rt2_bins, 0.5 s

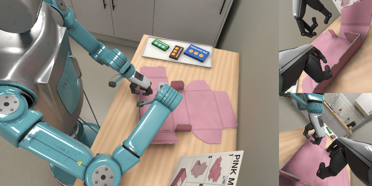R 502 -56 151, 0 3 -100, 13 99 3, 29, tips 16 17 107, 16 77 108, 6 44 75. L 428 30 85, 1 2 -100, -99 17 -1, 5, tips 18 -30 106, 19 -55 107, 6 -45 63. Base. Camera 419 -512 848, 0 58 -81, 100 0 0

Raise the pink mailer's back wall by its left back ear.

0 128 128 126 128 128 128 178 128 128 128 128 128 128 128 128 128 154 163 132 143 125 57 221 128 126 128 128 126 128 128 128 134 128 128 128
